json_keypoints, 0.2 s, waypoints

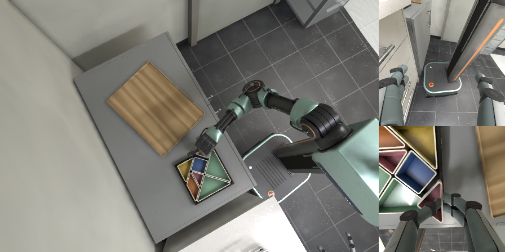R 402 -412 91, 0 2 -100, -15 -99 -2, 0, tips 0 -7 144, 12 7 146, -12 6 146. L 165 328 49, -21 -82 -53, -98 16 14, 126, tips 0 75 145, 12 -74 147, -12 -74 147. Base. Camera 523 -373 1393, -10 -13 -99, -80 60 0
{"right": {"points": [402.1, -414.4, 211.3, 403.5, -402.4, 91.5, 400.5, -422.2, 91.1], "thumb": [0.0, -7.0, 144.5], "index": [11.5, 6.9, 146.1], "middle": [-11.5, 6.3, 146.2]}, "left": {"points": [189.9, 426.9, 112.8, 93.5, 339.8, 59.4, 236.3, 316.6, 39.2], "thumb": [0.0, 75.1, 145.4], "index": [11.5, -74.1, 146.5], "middle": [-11.5, -74.1, 146.5]}, "base": [0.0, 0.0, 0.000]}

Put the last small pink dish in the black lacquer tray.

{"right": {"points": [403.9, -408.3, 204.6, 404.3, -397.1, 84.7, 401.7, -416.9, 84.5], "thumb": [0.0, 22.0, 125.4], "index": [11.5, -16.9, 132.6], "middle": [-11.5, -19.6, 131.2]}, "left": {"points": [189.8, 426.5, 113.0, 93.3, 339.5, 59.5, 236.2, 316.3, 39.3]}, "base": [0.1, 0.3, 0.000]}
